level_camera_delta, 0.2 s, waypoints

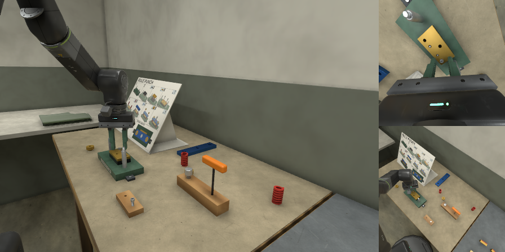R -241 285 715, 0 100 0, -100 0 -7, 30. Base. Camera 342, 1 28 96, 100 -2 0

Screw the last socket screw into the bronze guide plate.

R501482497500499500500 B500500500
